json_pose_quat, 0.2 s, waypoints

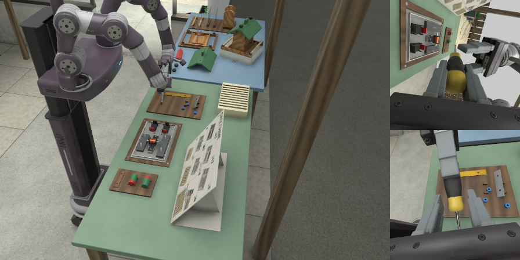R 363 81 204, -9 78 -63, 99 13 3, 42. L 355 138 202, 14 -95 -28, 1 -28 96, 29. Base. Camera 701 -1195 1074, -10 74 -66, 98 17 5
{"right": {"position": [0.363, 0.081, 0.204], "rotation": [0.317, -0.589, -0.682, -0.294], "gripper": 0.042}, "left": {"position": [0.355, 0.138, 0.202], "rotation": [0.600, 0.797, 0.047, 0.051], "gripper": 0.029}, "base": [0.000, 0.000, 0.000]}

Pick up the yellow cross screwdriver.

{"right": {"position": [0.365, 0.059, 0.221]}, "left": {"position": [0.355, 0.138, 0.204], "gripper": 0.023}}
